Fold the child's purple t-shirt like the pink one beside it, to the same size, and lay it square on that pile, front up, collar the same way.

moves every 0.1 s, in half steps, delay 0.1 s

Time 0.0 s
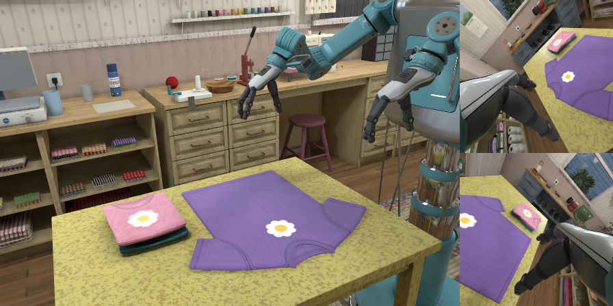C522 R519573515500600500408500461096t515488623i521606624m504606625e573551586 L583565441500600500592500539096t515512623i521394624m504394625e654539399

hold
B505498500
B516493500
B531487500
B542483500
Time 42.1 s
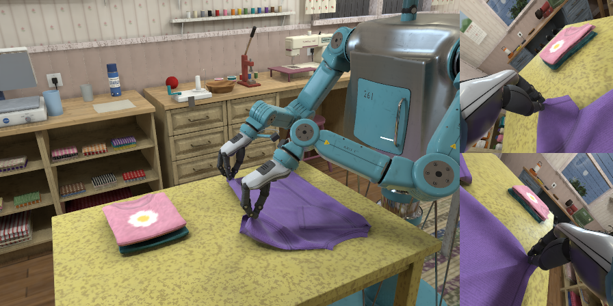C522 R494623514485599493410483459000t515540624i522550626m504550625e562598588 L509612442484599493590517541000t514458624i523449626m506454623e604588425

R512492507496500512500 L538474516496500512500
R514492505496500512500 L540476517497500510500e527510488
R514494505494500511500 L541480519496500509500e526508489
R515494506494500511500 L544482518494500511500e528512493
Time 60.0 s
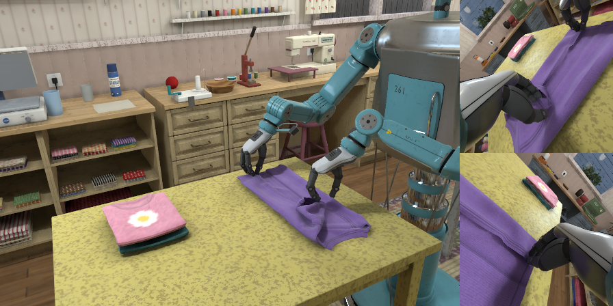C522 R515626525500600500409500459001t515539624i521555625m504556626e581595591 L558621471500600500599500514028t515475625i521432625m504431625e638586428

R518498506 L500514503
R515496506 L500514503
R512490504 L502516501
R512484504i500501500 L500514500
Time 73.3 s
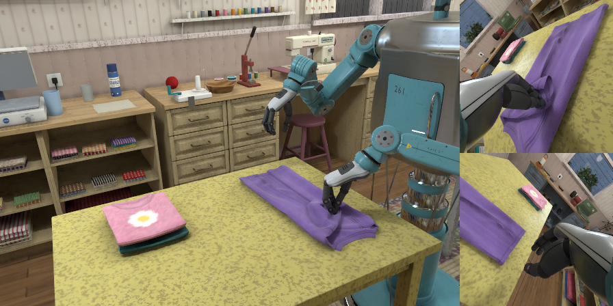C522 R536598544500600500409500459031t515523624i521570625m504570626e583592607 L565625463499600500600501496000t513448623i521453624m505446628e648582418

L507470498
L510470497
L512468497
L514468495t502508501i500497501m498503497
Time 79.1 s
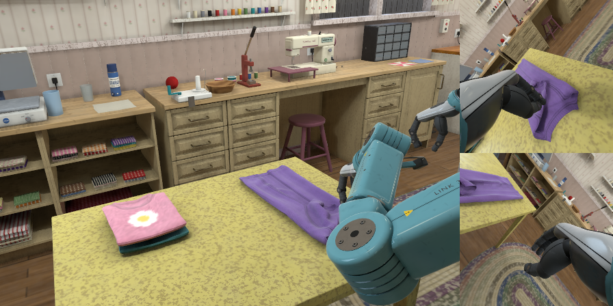C522 R639598496500600500438500578031t515523624i521570625m504570626e712592463 L567611441499600500521500402000t512454621i523452625m503448626e537576355

B501526455
B501523461
B501520467
B501516473
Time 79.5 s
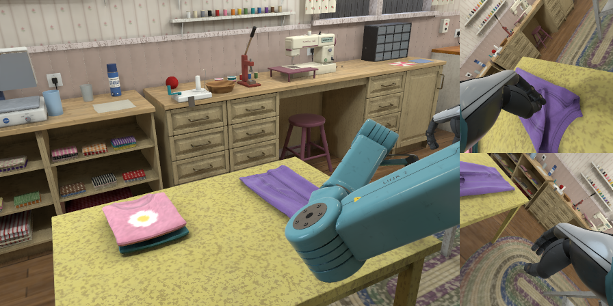C522 R646598492500600500448500585031t515523624i521570625m504570626e714592452 L568611446499600500508500400000t512454621i523452625m503448626e529576362

B500512479
B500508486
B500504493
hold
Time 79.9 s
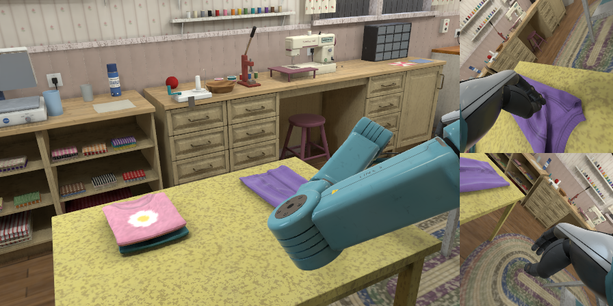C522 R649598489500600500454500589031t515523624i521570625m504570626e715592445 L569611449499600500502500400000t512454621i523452625m503448626e524576368

hold
hold
hold
B501501500
B504508500
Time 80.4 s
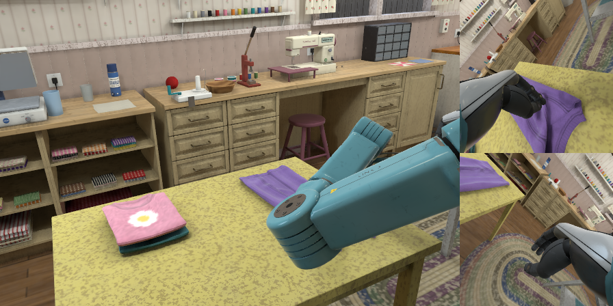C522 R649598489500600500454500589031t515523624i521570625m504570626e715592445 L569611449499600500501500400000t512454621i523452625m503448626e524576368

B509519501
B516531501
B521542501
B525549502
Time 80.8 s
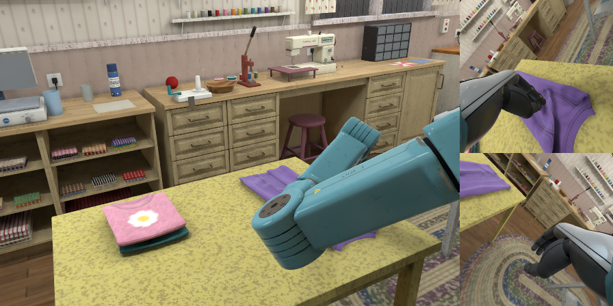C522 R641598489500600500454500589031t515523624i521570625m504570626e706592445 L560610449499600500502500400000t512454621i523452625m503448626e515576368

B526551502
B526551502
B525548502
B521541502
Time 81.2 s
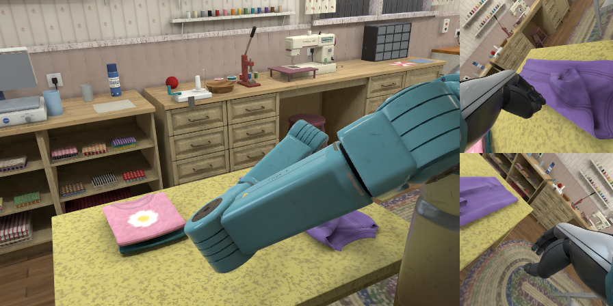C522 R614598489500600500453500588031t515523624i521570625m504570626e681592446 L534611449499600500502500400000t512454621i523452625m503448626e490576368

B516532501
B510521500
B504509500
hold
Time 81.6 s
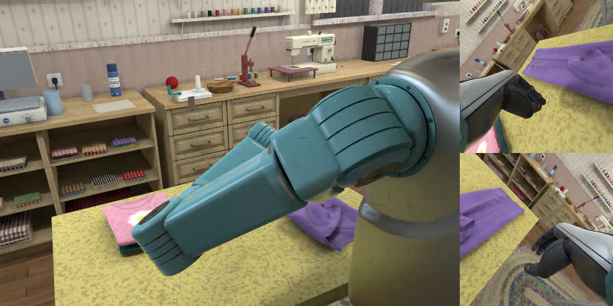C522 R596598489501600500453501588031t515523624i521570625m504570626e663592446 L516611449500600500502500400000t512454621i523452625m503448626e472576367

hold
hold
hold
hold
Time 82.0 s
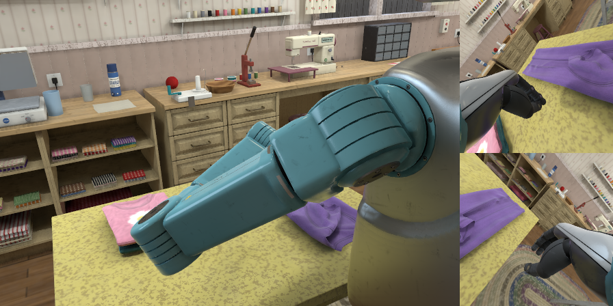C522 R597598489500600500453500588031t515523624i521570625m504570626e663592446 L517611449499600500502500400000t512454621i523452625m503448626e473576367

hold
R495500504t500502500i500499500m500497500 L501498506i502498501
R487500508500498500500t500503500m500499500 L499494514500498500500t500505502i501494502m501498500
R478500513500496500500t501512498i500494499m500496499 L499490524t499514502i501489502m500492500
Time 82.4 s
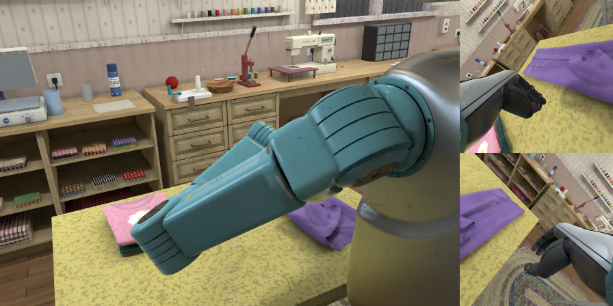C522 R595598490500600500452500588029t515525624i521569625m504568626e662592447 L517610450499600500503500400000t512454621i525450626m503448626e473576369

R470500517500496500500t500502500i500497500m500498500 L500488530500498500500t499520502i500484502m500489500
R462498521500494500500t501508498i500495499m500496499 L499484537500496500500t500516501i500486501m500487500
R458498523500494500500t500497501i500501501m500500501 L497484543500494500500t501508501i500488501
R452498527502494501500i500501501m500501500 L497482550t502503500i499492499
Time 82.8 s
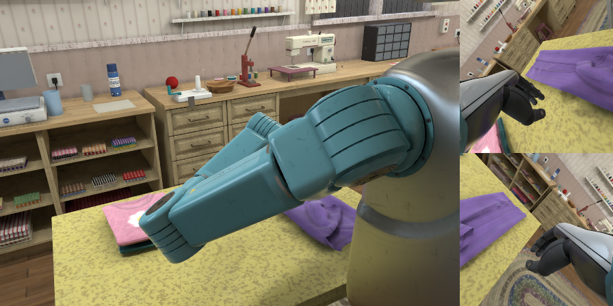C522 R588598494501600499449501586018t516532623i521565625m504565625e655591451 L516607458500600500506500400024t512473623i524435628m503434626e476576376

R450500530502492501500 L497482553500496500500t502500501i498496499
R450500530500492500500 L499482554500494500500i498500498m501500499
R450498530500494500500 L499484554500494500500i499502498m501501499
R450498533502494501500t500499500 L496484555500494500500
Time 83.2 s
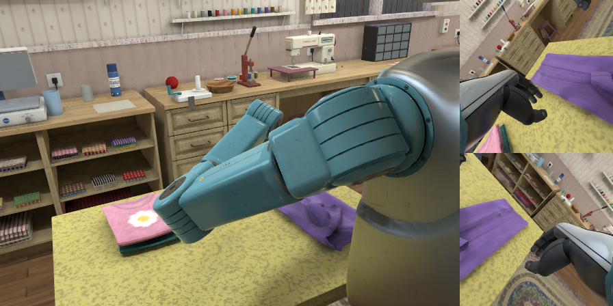C522 R577598501501600499444501583023t515528624i521566626m504567625e645588456 L516603470500600499509499400025t513473624i522433626m504433626e480574386

R450500533502492501500 L496486555t501500500
R449500531502492501500 L496488555503496500500i499500500
R450500533502494501500 L496490555503494500500t501499500
R450500533502494501500 L496492555
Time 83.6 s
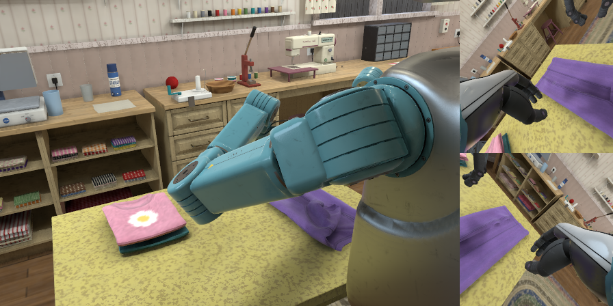C522 R565597508501600500440500580024t515528624i521566626m504567625e636584459 L515601482500600500513500401025t514473624i521433626m504433625e485571395

R450500533500494503500 L495492556502496501500
R450500533499494502500 L495494556
R453500532500494500500 L495494556500498500500
R452500534502496501500 L493494555500498500500
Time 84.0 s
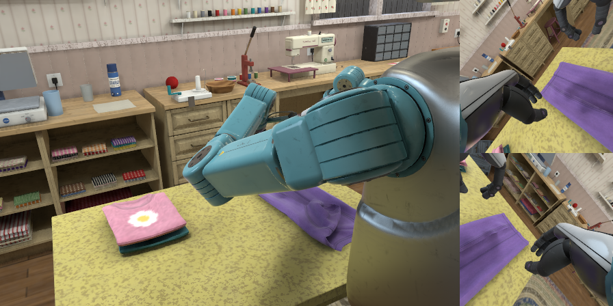C522 R556598514500600499437501578024t515527624i521566626m504567625e629581462 L514599493500600500515500401024t514472624i521433626m504433625e489568401

R452502534502496501500e470462520 L493494555502496501500
R456502532502494501500e473458520 L494496551
R461500531e468464513 L495496549503498500500
R464500525502496501500 L496498542503498500500
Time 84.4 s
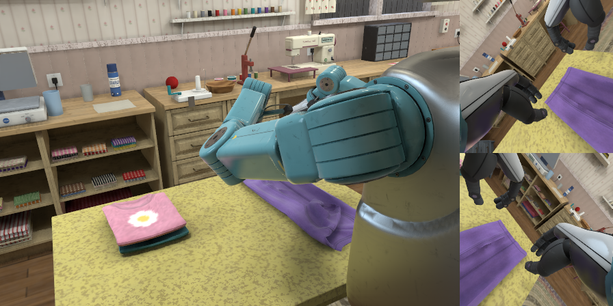C522 R545598522500600500434500575024t515527624i521566626m504567625e618571466 L512598506500600500517500402024t514472624i521433626m504433625e499560412

R469502521 L496500535
R477500518502498501500 L497498528502498501500
R486500512500498500500 L498498519
R494500505 L498500509
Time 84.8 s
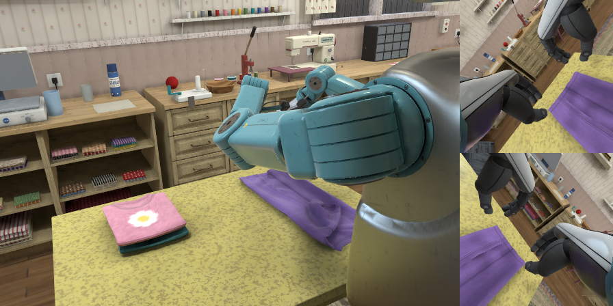C522 R539598526500600500432501574024t515527624i521566626m504567625e613566466 L511598512500600500519500402024t514472624i521433626m504433625e504556416

L498500503500500500500
hold
hold
hold
hold
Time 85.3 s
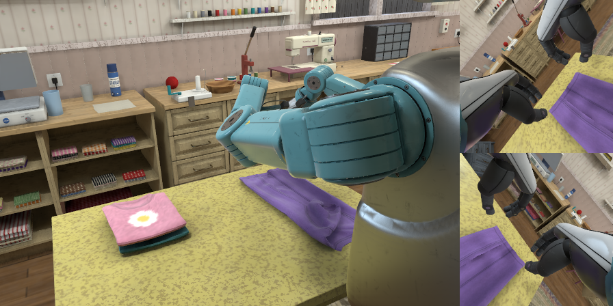C522 R539598526500600500432500574024t515527624i521566626m504567625e612566466 L511598512500600500519500402024t514472624i521433626m504433625e505556416

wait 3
R500506500 L500506500
R500520500e497528498 L502520501e503528502
R500538500e494552498 L502538501e504556505
R499552502e493564500 L499552502498500499500e504572505
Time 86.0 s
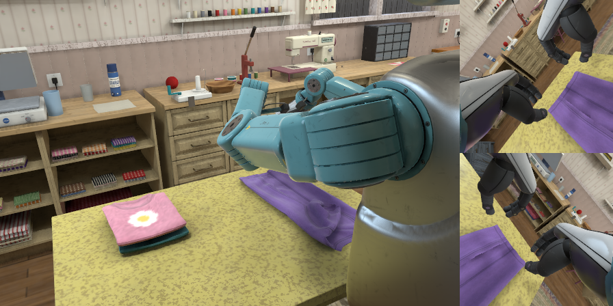C522 R539603526500600500432500574024t515527624i521566626m504567625e612571466 L511603512500600500519500402024t514472624i521433626m504433625e505562417

R499552502e494562501 L499552502e505570504
R500546500e496558502 L500546500e502566504
R500540500e496556505 L500538500e499562504
R500540500e496556505 L500540500e499564504
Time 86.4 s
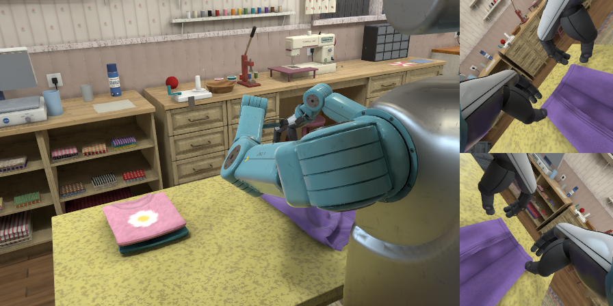C522 R539612526500600500432500574024t515527624i521566626m504567625e611581466 L511612512501600500519500402024t514472624i521433626m504433625e506573417

R501536498e496556505 L500536500e501564506
R501522498e495552506 L501524498e500560507
Re495530504 L501508498502500501500e504536505
R500498500 Le506512502
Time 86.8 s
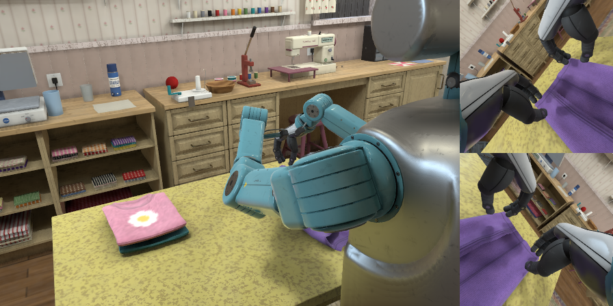C522 R539619526500600500432500574024t515527624i521566626m504567625e610594467 L511619512501600500519500402024t514472624i521433626m504433625e505587418

hold
L501502498
hold
L499502502
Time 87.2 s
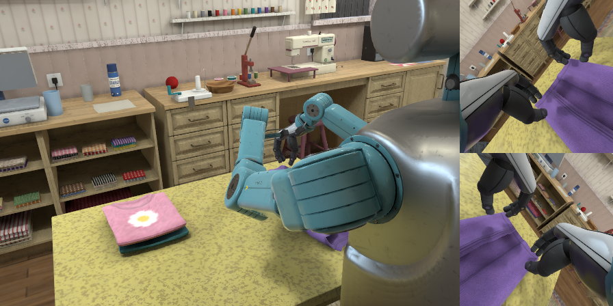C522 R539618526500600500432500574024t515527624i521566626m504567625e610594467 L511618512500600500518500402024t514472624i521433626m504433625e506589418

R496504505 L498504506
R493506510 L497506510e497486508
R491512516 L494512515e496482509
R491516516 L492516517e500482510
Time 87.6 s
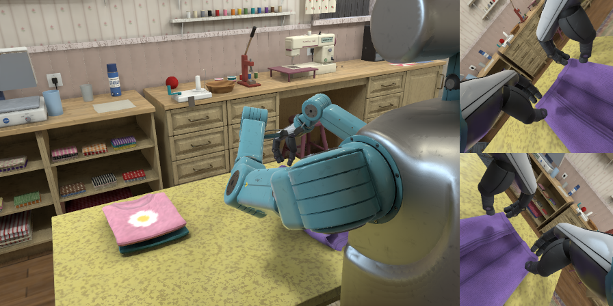C522 R538619527500600500432500574024t515527624i521566626m504567625e609593467 L510619514500600500518500402024t514472624i521433626m504433625e506587419

R493518512 L495518514e502488511
R496518509 L497520508499500502500e501492506
R498522506 L498522506e500496503
R498522503 L499520504e499498502
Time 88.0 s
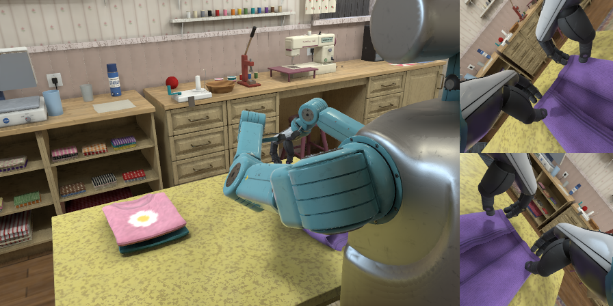C522 R537623530500600500432500574024t515527624i521566626m504567625e607592468 L509624516499600500518500402024t514472624i521433626m504433625e506584421

R499522502 L499520502e496500499
R499516502 L497516500e497498498
Le498500499
hold
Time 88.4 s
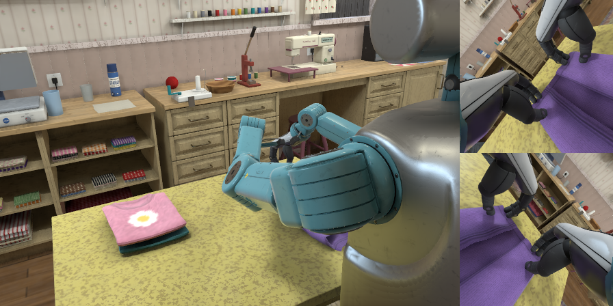C522 R537627530500600500432500574024t515527624i521566626m504567625e607593467 L509627517499600500519500402024t514472624i521433626m504433625e506584421

R500502500
hold
L500502500
R500504500 L500504500
R500506500 L503508500
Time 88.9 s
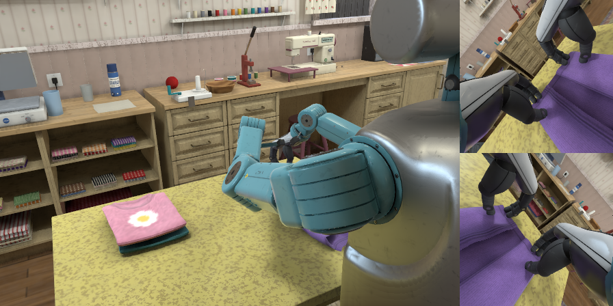C522 R537627530500600500432500574024t515527624i521566626m504567625e607593467 L509627517499600500519500402024t514472624i521433626m504433625e506584421

R500508500 L503508500
R500508500 L500508500
R500508500 L500510500
R500510500 L500510500
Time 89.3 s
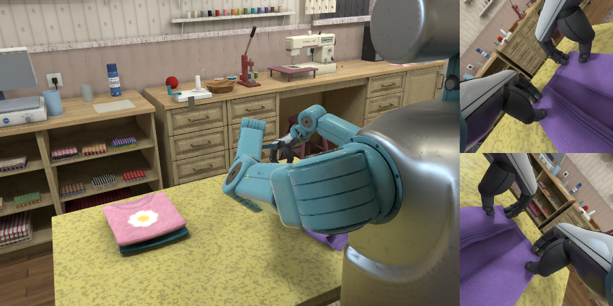C522 R537628530500600500432500574024t515527624i521566626m504566625e607593467 L509628517499600500519500402024t514472624i521434626m504434625e506584421

Rm500500501 L498510499498500499500t501500501
hold
hold
Rm500501501 L500510500
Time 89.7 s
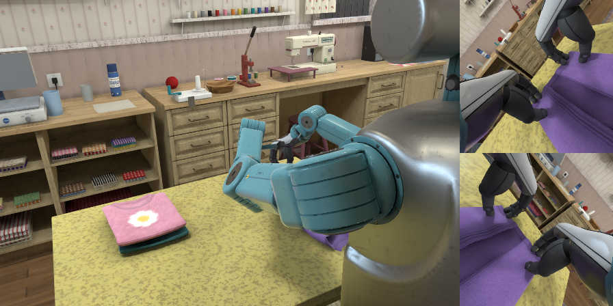C522 R537628530500600500432500574024t515527624i521566625m504566625e607593467 L509628517500600500518500402024t515472625i521434625m504434625e506584421

Ri500501500 Lt501501500
hold
Rt500501500
hold
Rt500503500i500498500m500498501 Lt501496500i500503500m500502501
Rt500505500i500495500m500495500 Lt501494500i500505500m500504500
Rt500505500m500495500 Li500505500m500505500
Rt500505500i500495500m500495500 Lt500494500i500505500m500505500
R501510498t500505500i500495500m500496500 Lt500494500i500506500m500505500
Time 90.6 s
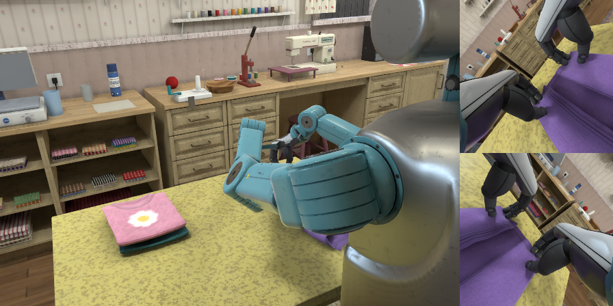C522 R536628530500600500432500574016t515530625i521562625m504561625e607593467 L509628517500600500518500402015t515469625i521438626m504438625e506584421

Rt500506500i500495500m500495500 Lt500494500i500506500m500505500
Rt500506499i500494499m500495500 Lt500493499i500506500m500505500
Rt500507499i500494499m500496500 Lt500492499i500507499m500505500
Rt500507499i500495500m500495500 Lt500493499i500507499m500505500
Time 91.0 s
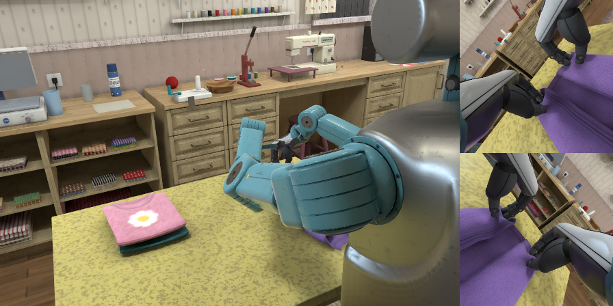C522 R536628530500600500432500574006t515535625i521556625m504556625e607593467 L509628517500600500518500402005t515463625i521444626m504444625e506584421

R502510501i500496500m500495500 Lt500493500i500507499m500505500
Rt500506500i500495500m500495500 Lt500496500i500507499m500505500
Rt500501500i500494499m500495500 Lt500498499i500502499m500506500
Rt500504499i500496499m500499500 Lt500490496i499507497m500503498
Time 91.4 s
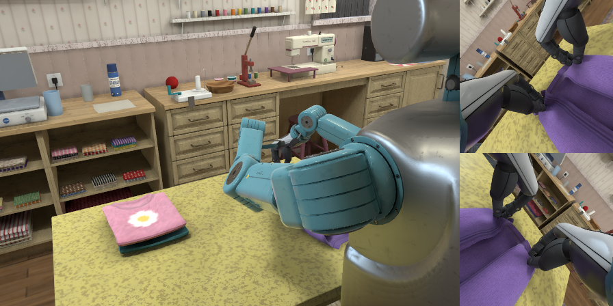C522 R536628530500600500432500574000t515537625i521553626m504551625e607593467 L509628517500600500518500402000t515461626i522448626m504448626e506584421

Rt501516495i499490497m501495498 Lt502478492i498514495m501506496
Rt502528489i498484493m501492496 Lt503467486i498520491m501509494
Rt504535484i497480490m501489494 Lt504465484i497522490
R500512500500500500500 Lm501510495
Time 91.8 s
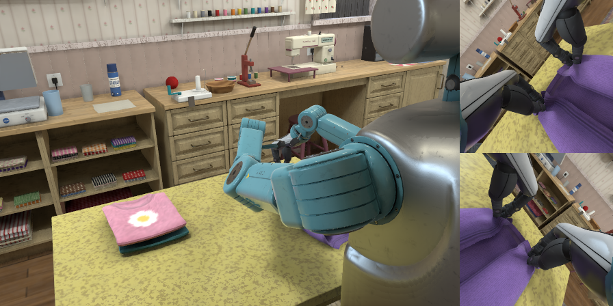C522 R537628530500600500432500574000t515538625i521550626m504549625e607593467 L509628517500600500518500402000t515460626i521449626m504450625e506584421

hold
R500510500 L497510500
Li497517491
hold
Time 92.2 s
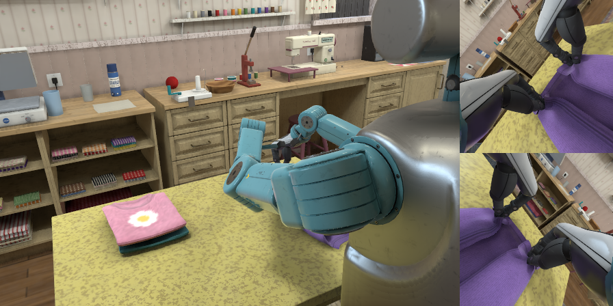C522 R537628530500600501432499573000t516538625i522549625m506549625e607593467 L509628517500600500518500402000t515458625i522454624m506451625e506584421

L498512499
hold
hold
R500512500 L497510500
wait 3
L498512499
hold
hold
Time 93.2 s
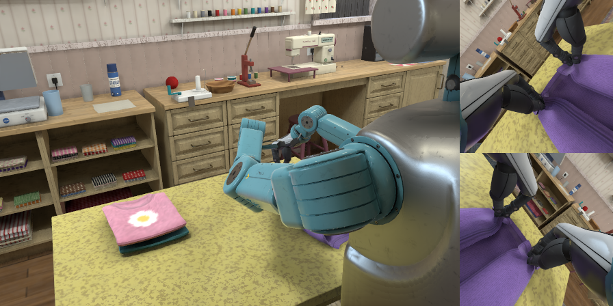C522 R536628530500600501432499573000t516538625i522549625m506549625e607594467 L509628517500600500518500402000t515458625i521452625m506451625e506584421

R500504500 L497504500
R500496500498500499500 L498496499
R501484498 L500484497e484490498
R502472497 L501474496e481486498
R504466495 L501466496503498500500
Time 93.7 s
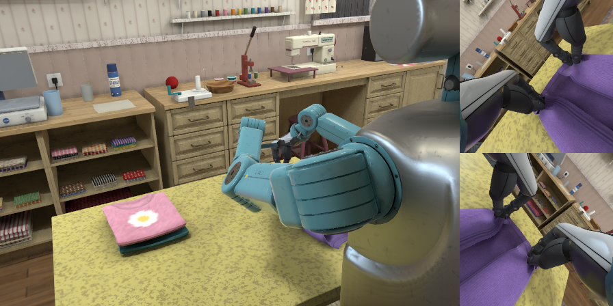C522 R537626530500600500432500573000t516539625i522549625m506549625e607593467 L509626516500600499519499402000t515458625i521452625m506451625e504583421

R504468495503500502500 L502466494504498501500
R503468492506500502500 L503468492506500502500
R504468491506500502500e516502505 L504468491505500504500
R506468489505500504500e524498511 L506468489506500502500
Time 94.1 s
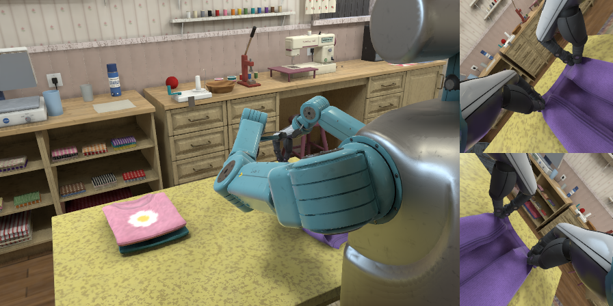C522 R537618528499600503432497573000t516539625i522549625m506549625e610593468 L510619515499600503519503402000t515458625i521452625m506451625e500583419

R506472489505500504500e528496513 L506470489506500502500
R504478491506500502500e523496512 L504478491505500504500
R503484492e516498509 L505486494
Re509498504 L502494497
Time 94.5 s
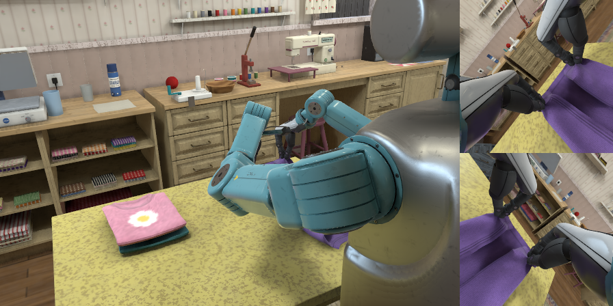C522 R538612526497600507432492573000t516539625i522549625m506549625e614593471 L511613513496600507519508402000t515458625i521452625m506451625e498584417

hold
L500498500
hold
hold
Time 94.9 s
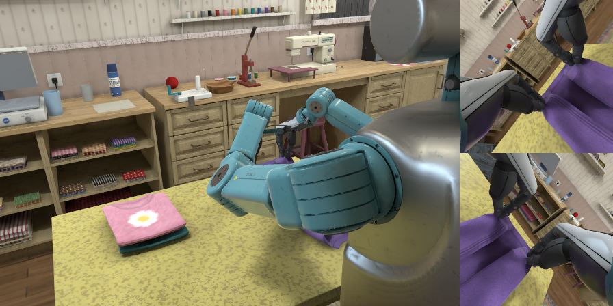C522 R539612526497600507432493573000t516539625i522549625m506549625e615592471 L511612513496600507519507402000t515458625i521452625m506451625e498584417

hold
R502494497502500501500 L501494496503500500500
R506486495505500504500e516500505 L500486490506500502500
R512476491508500503500 L499478484508500503500
R515470486508500503500 L502472481508500503500
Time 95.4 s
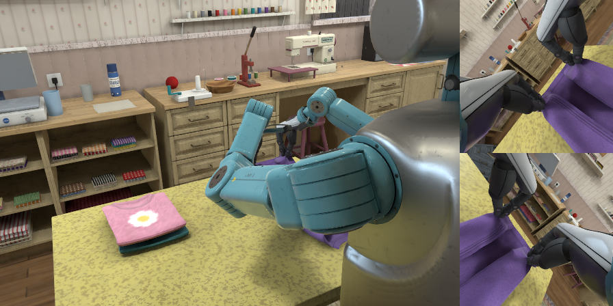C522 R539610525495599509432490573000t516539625i522549625m506549625e618593471 L511610511495599510519511402000t515458625i521452625m506451625e496585416

R518466483509500504500 L502466477509500504500
R519464482511500506500 L503464472511500506500
R520466477511500506500 L504466471511500506500
R521466476511500506500 L509468469511502506500
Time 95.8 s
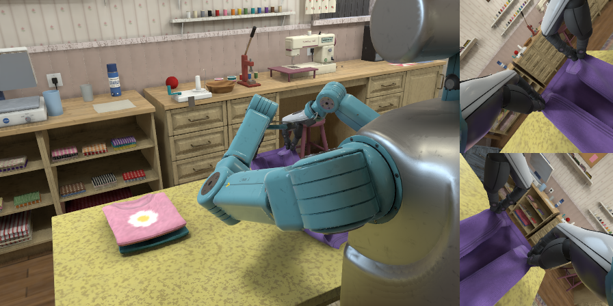C522 R543602522491598517433482572000t516539625i522548625m506549625e623595471 L512602506492598518518519403000t515458625i521452625m506451625e492587412

R520470473512500507500 L510470467512500507500
R520472470512500507500 L511472466512500507500
R521474468514500505500 L514474465512500507500
R521476468514500505500 L515476464512500507500
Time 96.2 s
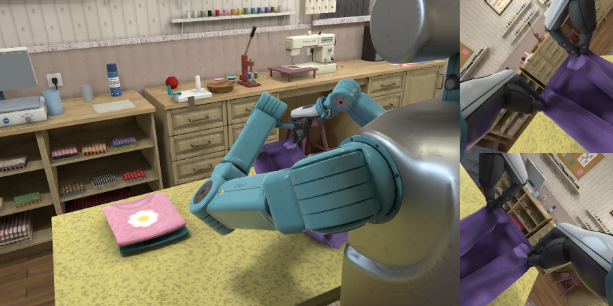C522 R547596517487596525434473570000t516539625i522548625m506549625e627598470 L514596500488596526517528405000t515458625i521452625m506451625e489589409

R521478466512500507500 L515478461512500507500
R521478463512500507500 L515478461512500507500e485506484
R521482463511500506500 L513482462511500506500e486506485
R518486466509500504500 L515486466509500504500t504468485e491508488
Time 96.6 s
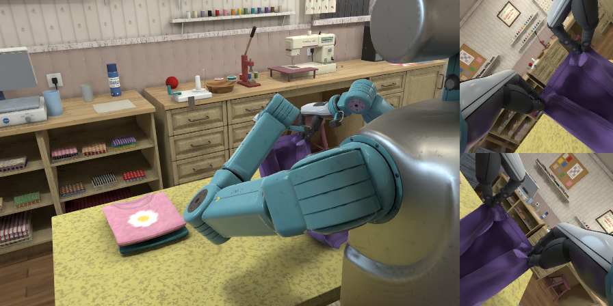C522 R552590509481592536436461566000t516539625i522548625m506549625e634602468 L517590491482591536515539409000t515458625i521452625m506451625e486592404

R514492475508500503500 L510492473508500503500
R509494484506500502500 L507494480505500504500
R504498491
hold
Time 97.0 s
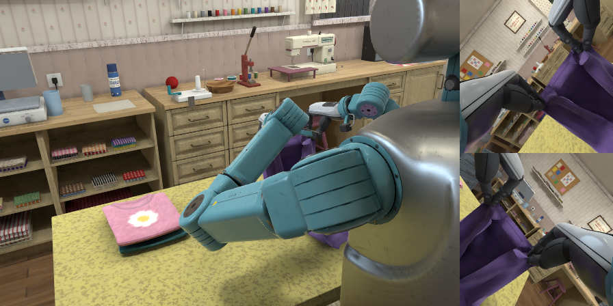C522 R555588504479589540437456564000t516539625i522548625m506549625e636603467 L519589486480589541514544411000t515458625i521452625m506451625e485593402

R500500500
hold
hold
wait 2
R500510500503500502500 L501508498504500501500
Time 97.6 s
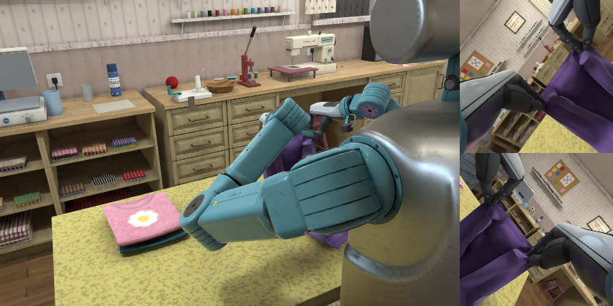C522 R555588504479589540437456564000t516539625i522548625m506549625e636603467 L519588486480589541514544411000t515457625i521452625m506451625e485593402

R500518497508500503500 L504518498508500503500
R501526496509502504500 L504526498509500504500
R501528496509502504500 L502528497509500504500
R500528497509500504500 L502528497509498504500
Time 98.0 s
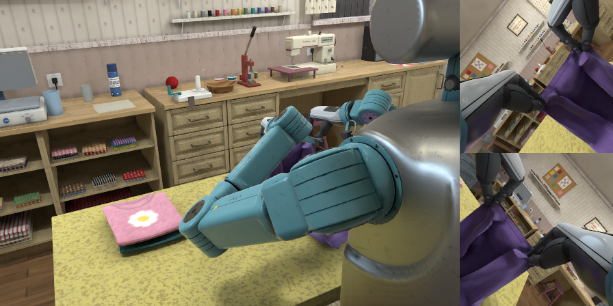C522 R555592504478587544438452562000t516539625i522548625m506549625e638606464 L520592486478587545513548413000t515458625i521452625m506451625e485596400

R500522497508500503500 L501522498508498503500
R501514498504500501500 L501514498503500502500
hold
hold
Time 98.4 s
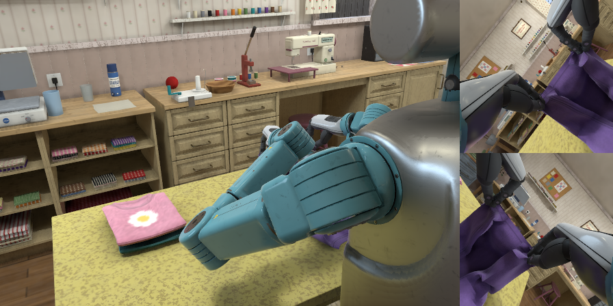C522 R555596503476584549439448560000t516539625i522548625m506549625e642610461 L520596486476584549512552416000t515458625i521452625m506451625e485599397

hold
hold
B494500500
B481500500
B467500500
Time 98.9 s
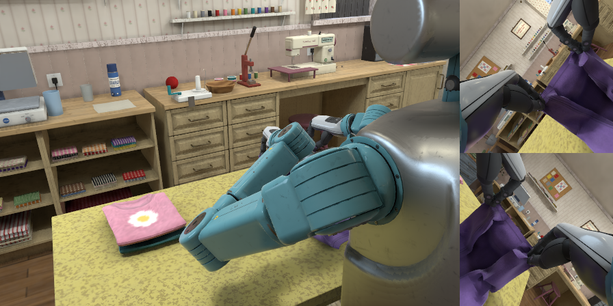C522 R556597501476584549439448560000t516539625i522548625m506549625e643610457 L521597483476584548512552415000t515458625i521452625m506451625e487600393

B455500500
B447500500
B444500500
B446500500
